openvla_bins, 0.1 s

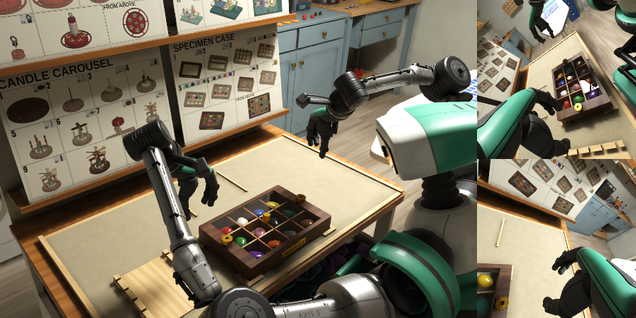R 207 -31 1102, -2 87 50, -18 -49 85, 50, tips 15 14 124, 24 79 125, 6 79 125, -10 41 66, -22 39 60. L -85 100 875, -2 86 50, -57 40 -71, 51, tips 15 -14 124, 23 -80 125, 6 -80 125, -10 -40 66, -22 -39 60. Base. Camera 709, 1 -86 -50

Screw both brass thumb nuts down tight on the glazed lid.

128 128 128 128 128 128 132 128 128 128 128 128 128 128 128 128 128 128 128 128 128 128 128 128 128 128 128 128 135 128 128 128 128 128 128 128 128 128 128 128 128 128 128 128 128 128 128
